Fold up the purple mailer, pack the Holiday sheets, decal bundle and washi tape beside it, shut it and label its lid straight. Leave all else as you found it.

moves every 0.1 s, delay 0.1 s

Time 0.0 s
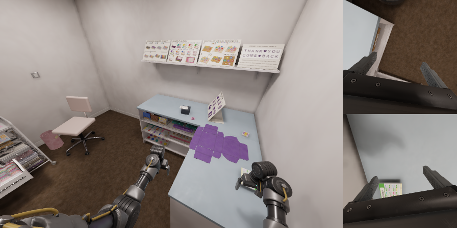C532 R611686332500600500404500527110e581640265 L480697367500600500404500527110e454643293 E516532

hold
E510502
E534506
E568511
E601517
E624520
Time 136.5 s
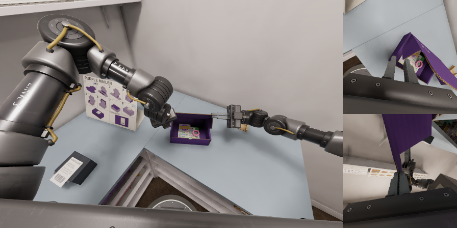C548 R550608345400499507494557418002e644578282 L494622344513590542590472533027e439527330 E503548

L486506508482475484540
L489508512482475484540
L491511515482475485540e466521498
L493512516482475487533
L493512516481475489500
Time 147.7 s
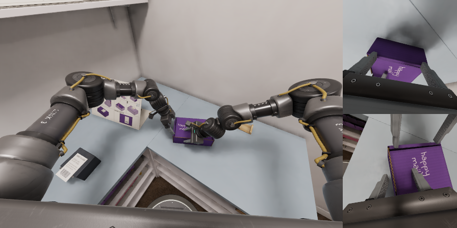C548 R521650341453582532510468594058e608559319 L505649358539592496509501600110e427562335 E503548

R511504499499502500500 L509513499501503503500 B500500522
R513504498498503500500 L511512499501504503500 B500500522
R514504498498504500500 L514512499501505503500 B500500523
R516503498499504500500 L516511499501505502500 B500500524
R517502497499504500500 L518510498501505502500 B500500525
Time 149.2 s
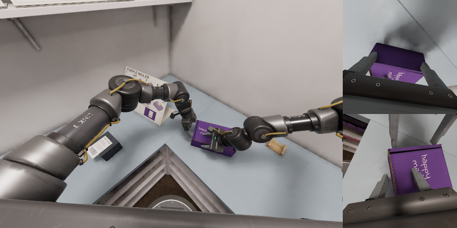C548 R548650333461582542530469590058e631560302 L535652353535593488531500595110e460564331 E503548

R514502494499504500500 L516501496500503500500 B500500512
R513502494499503500500 L515501496500503500500 B500500510
R512502495499503500500 L513500496 B500500507
R509502495 L510500497500502500500 B500500505
R507502496500502500500 L507500497
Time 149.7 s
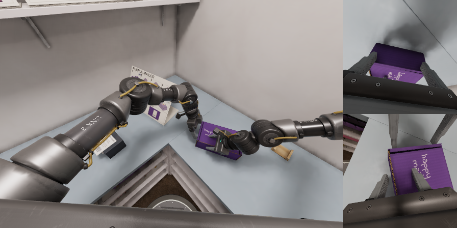C548 R554650330463582543535469588058e636561297 L542652351535593486536500593110e469565328 E503548

R505502497 L506501498500501500500
R504502498499502500500 L505501498500501500500
R504502498e499498500 L504500499
R502502499e498497502 Le501497500
hold
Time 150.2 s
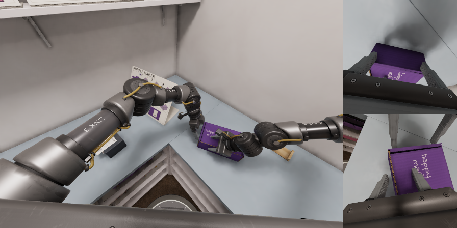C548 R556650329464582544537469588058e638561295 L545652350534593486538500593110e472564327 E503548

hold
hold
R503480502e506489495 L487479500501501499500
R507461505498500501500e510474490 L472461499503502496500
R517455512494500503500 L454462495506504492500e419481523
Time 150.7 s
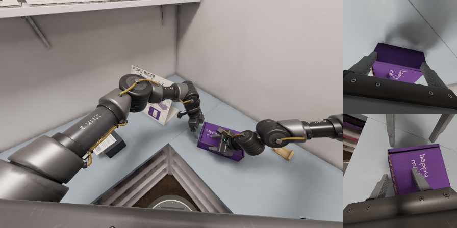C548 R557645329464582544537470588058e638559294 L541646350535593486538499592110e469562327 E503548

R526465518490499504460 L443478485509506489500e406497516
R534471523487499505460 L437487481510506487500e400503507
R536473525487499505460 L439489480511507487460
R538475524486500505460 L439491479511507488460
R535475522487500505466 L440489479511506488460
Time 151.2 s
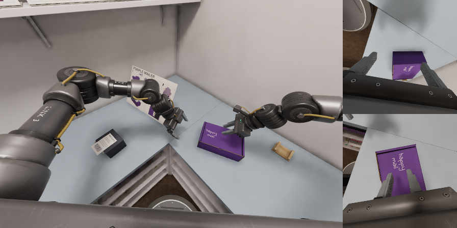C548 R572629339457586527537490592026e646545284 L513637342552586498545475586102e424557333 E503548

R522483513492500504500 L438490479511506488460
R508493505 L437490479512506488460
L438490480512506488464e418508449
L440489480513505488500e425506441
L440489480513505489500
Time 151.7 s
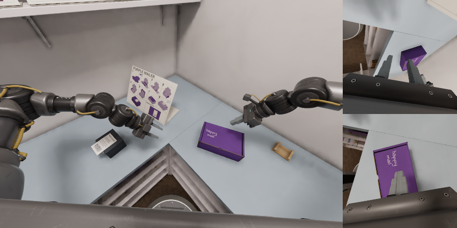C548 R580623344453586519538500593000e647541283 L482631332569572509545448573030e380562315 E503548

L439489479513505489500
L439490480513505489500
L438492481514504489500
L438495482514503489500
L437498483514503489500
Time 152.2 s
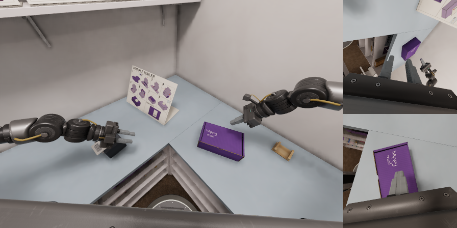C548 R580623344453586519538500593000e646541283 L450626322582554519538425554030e350563277 E503548

L437501484515503490500
L436503485515503490500
L436504485515502490500
L436505485515502490500
L436506487515501490500
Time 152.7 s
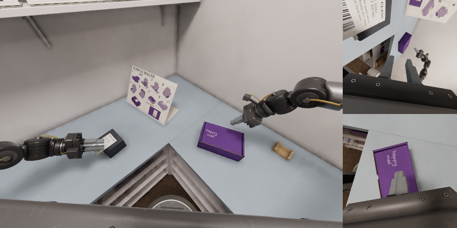C548 R580623344453586519538500593000e646541283 L418626313590533527525408530030e342558247 E503548

L439508490514501490500
L454511495511500492500
L472513501507500495500
L482513505505500496500
L484513506505500497500
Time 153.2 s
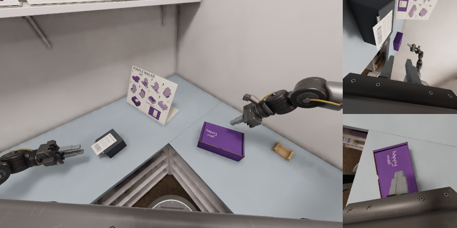C548 R580623344453586519538500593000e647541283 L394630310594516532513401510030e342560246 E503548

L485512504505500497500
L486511504504500496500
L492509501503500497500
L498505500501500498500
hold
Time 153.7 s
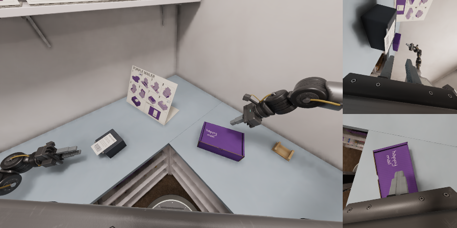C548 R580623344453586519538500593000e647541282 L387636311594510532509400503030e346575256 E503548

hold
L501500500
hold
R499500499 L500501500
R499499498
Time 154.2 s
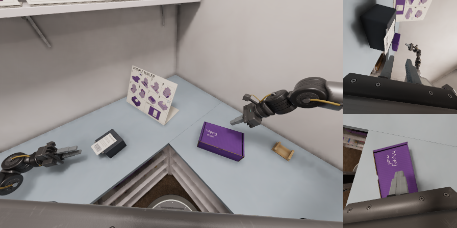C548 R580623344453586519538500593000e646541283 L387635311594509532508400503030e346577257 E503548

hold
L501500500
hold
hold
L505516505
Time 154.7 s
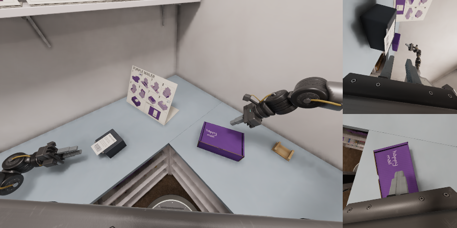C548 R580623344453586519538500593000e646541282 L387636311594509532508400503030e346577257 E503548

L511530510e510529506
L520533513e510526508
L523524512
L523513510
L519506507
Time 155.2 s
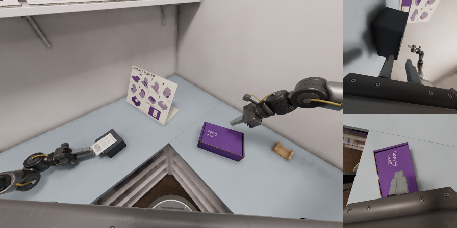C548 R580623344453586519538500593000e647541282 L396648316594508532508400503030e350586260 E503548

L510502504
L503501501
hold
L500500500500500500470
hold
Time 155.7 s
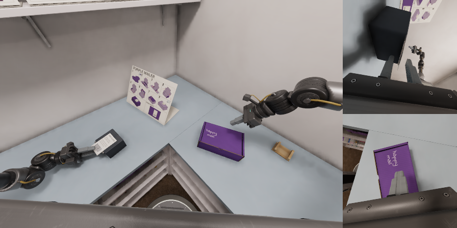C548 R580623344453586519538500593000e647541282 L399649318594509532508400503030e350585263 E503548

hold
hold
hold
hold
L499500499
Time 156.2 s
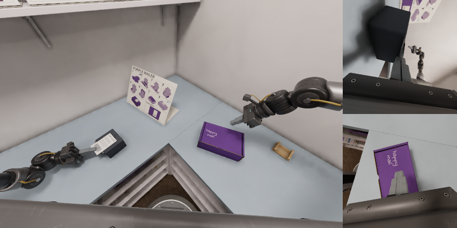C548 R580623344453586519538500593000e646541283 L399648318594508532507400503001e350585263 E503548

L496495496
L493489493
L492481491
L494475493
L495472495
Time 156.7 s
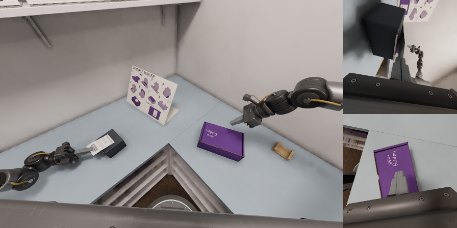C548 R580623344453586519538500593000e646541283 L397643315594508532508400503000e348580261 E503548

L495473495
L497483496
L499493498
hold
hold
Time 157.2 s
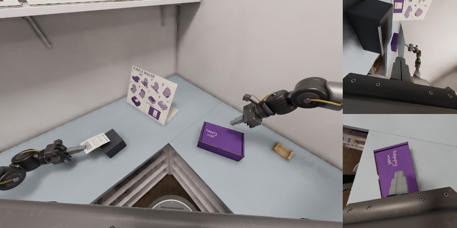C548 R580623344453586519538500593000e646541283 L396634314594509532508400503000e344570256 E503548

R499501501500499499500 L523490502500498500500
R499501502 L547479502500497500500
L561473500500497500500
L562475500500497501500
L562481503500497501500
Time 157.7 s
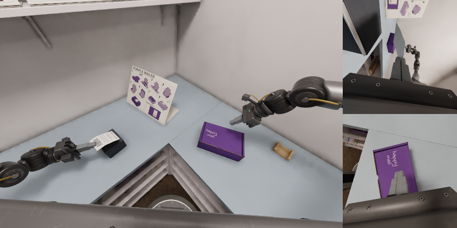C548 R579623344454587518537500593000e646541284 L414626315593508536507400503000e343564252 E503548

L563489506500497501500
L564495509500496500500
L564499509500496500500e511521539
L565500510500496500500e516526545
L566500510500496500500e522531549
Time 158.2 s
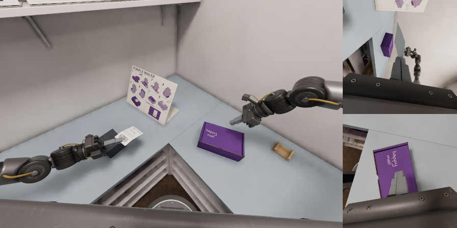C548 R580623344454587519537500593000e646541284 L446622318591509541508400503000e345569261 E503548

L565501509499496500500
L565501509499496500500
L565501510500496500500
L565501510500496500500
L565500510500496500500e553539542
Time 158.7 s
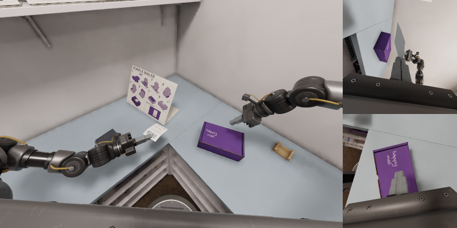C548 R580623344454587519537500593000e646541283 L479622323588509547508400504000e360587285 E503548

L565500510500496500500e558537539
L565501509500496500500e562536533
L565501509499496500500e565535527
L566501509500496500500e567531522
L565502509500496500500e569527517
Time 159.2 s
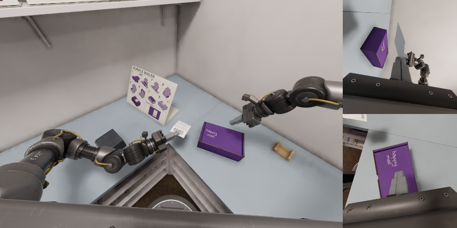C548 R580623344454587519537500593000e646541283 L512622328585509552507400505000e389605304 E503548

L565505506500496500500e570526510
L564510502499496500500e570526502
L564514498499495500500e570526494
L563516496500495500500e570523489
L562517495500496500500e568519485
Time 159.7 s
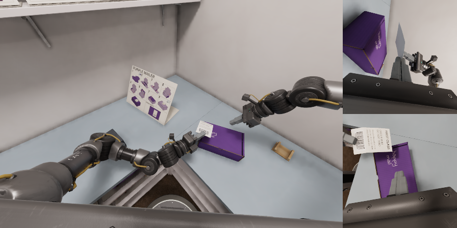C548 R579623344454587519537500593000e646541283 L545627330581509557507400505000e424618308 E503548

L560518496500496500500e564515482
L550519500499497500500
L536519504499497500500
L518513504
L506506502
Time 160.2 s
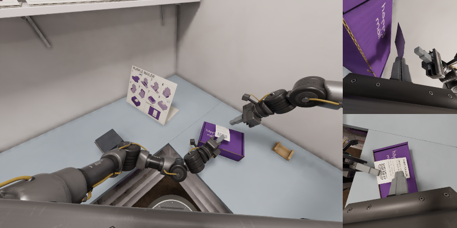C548 R579623344454587519537500593000e645541283 L570636330578509562507400505000e452625300 E503548

hold
hold
R497515502 L501507499500501500500
R494530505e494512513 L501514497
R493539506499500500500e491516517 L501519497
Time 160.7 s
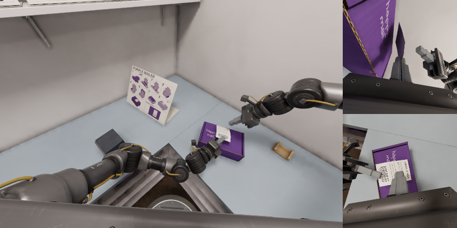C548 R579627345454587518537500593000e645542285 L571638330579509561507400505000e454625299 E503548

R493537507e491517516 L501517497500501500500
R493533505e493518513 L500511498
R495527504e493514511
R497520502
R499513501
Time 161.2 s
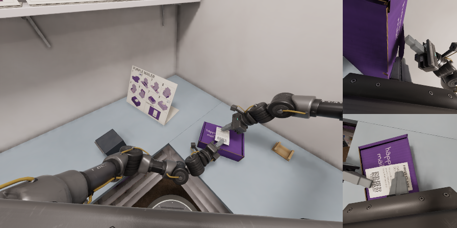C548 R575644348454587518537501593000e640550292 L571644329579509560507400505000e455627297 E503548

R500509500
R500508499 L500499499500500500513
R500506499 L500497499
L500495499
hold
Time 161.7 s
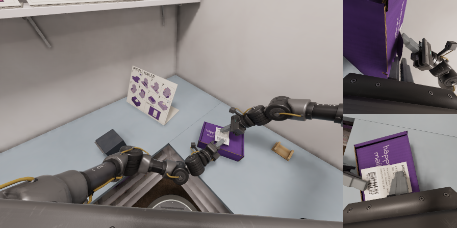C548 R576647348454587518537500593000e640553293 L571644329579509560507400505012e455627297 E503548

L498499499
L488499492
R499504499 L476496485500500500527
R497497494 L469489490e472501506
R494491487 L467482500e470495512
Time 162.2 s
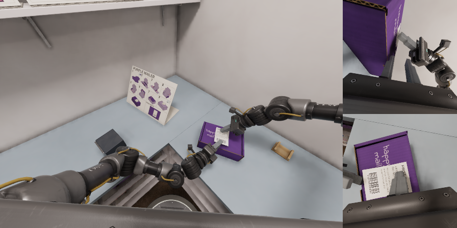C548 R575647348454587519537500593000e640553293 L565642325579509560507400505034e450628297 E503548

R492492481 L467477506e468491515
R491500476 L466476505e468491513
R493509482 L466475505e468490512
R497511492 L469478505e470489510
R497500495 L481486505
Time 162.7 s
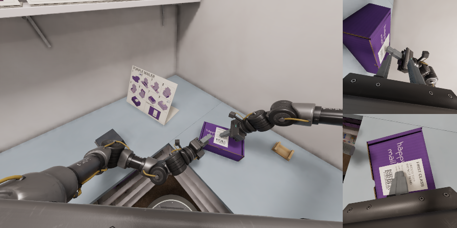C548 R572647339454587518537500593000e642552290 L547630327579509560507400505040e434624303 E503548

R495489489
R492491481
R491500476e508510489 Le501500501
R493507482 L500500499
R497509493
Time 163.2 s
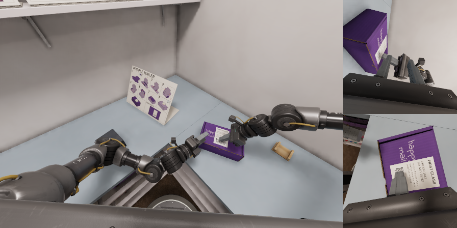C548 R569646331454587518537500593000e644553287 L544628327579509560507400505040e429622305 E503548

R499508500
R500508500
hold
R502503500500500500540
R511488502
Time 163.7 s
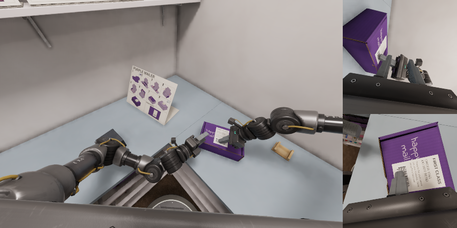C548 R569648331454587519537500593000e645556287 L544628327579509560507400505040e429622305 E503548

R522471504
R528458506
R529455504
R528455505
R526459506e507481481
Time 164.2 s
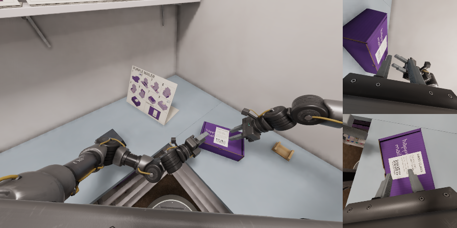C548 R580631332454587519537500593040e650549277 L544628327579509560507400505040e429622305 E503548

R517474504e503487489
hold
hold
hold
hold
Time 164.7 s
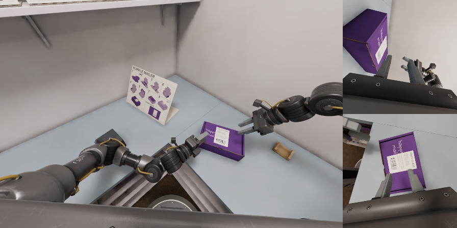C548 R586622333454587518537500593040e652544272 L544627327579509560507400505040e429622305 E503548

hold
hold
hold
hold
hold
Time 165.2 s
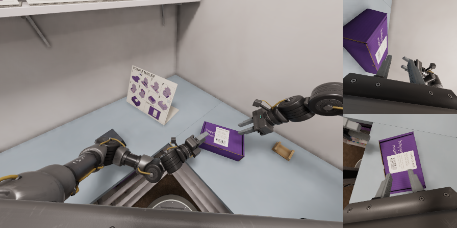C548 R586622333454587518537500593040e652544272 L544627327579509560507400505040e429622305 E503548

hold
hold
hold
hold
hold
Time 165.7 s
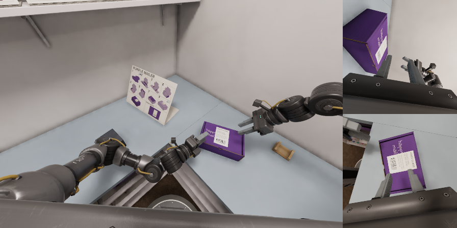C548 R586622333454587518537500593040e652544272 L544627327579509560507400505040e429622305 E503548

done
